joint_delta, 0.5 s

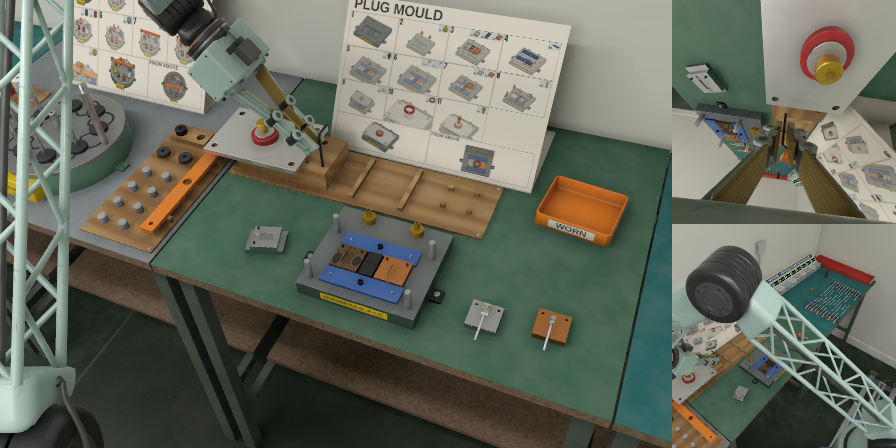R joints -23 47 97 -45 67 143, 780 87 886, -1 -71 -71, 100 1 -1, 11. Torso joints 34. Base. Camera -55 -458 1672, 60 36 -72, 44 -90 -9

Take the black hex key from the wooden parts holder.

R499490496514495452509 B500500500
